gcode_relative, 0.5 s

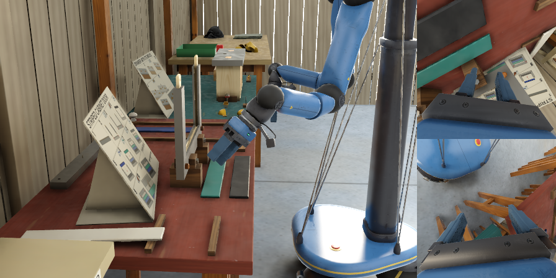R 341 -221 0, 8 56 -83, 19 81 56, 94. L 516 628 100, 65 21 -73, 33 79 52, 42. Base. Camera 403 1893 555, 10 -95 -30, -99 -10 -1

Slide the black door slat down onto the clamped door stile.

T2 G91 G1 X-27.0 Y-65.3 Z-1.3 A19.4 B30.4 C-12.3 S73.6
